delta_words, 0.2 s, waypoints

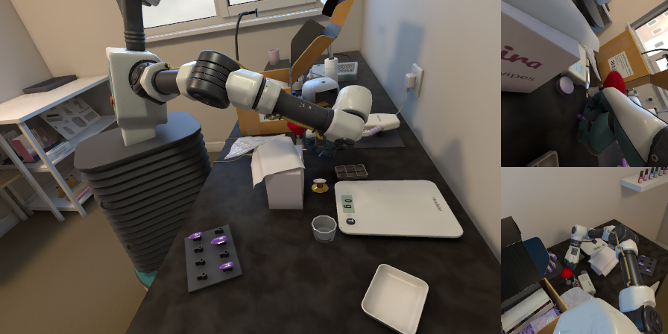R 149 432 677, 19 96 22, -65 -4 76, 0, tips 18 35 106, 18 56 108, 7 44 65, -10 42 58, -21 41 52. Base. Camera 1195, -9 55 83, 99 16 0

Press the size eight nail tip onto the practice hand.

R close 1t500504498i501495497m500500500r500500500l501500500 B500500500
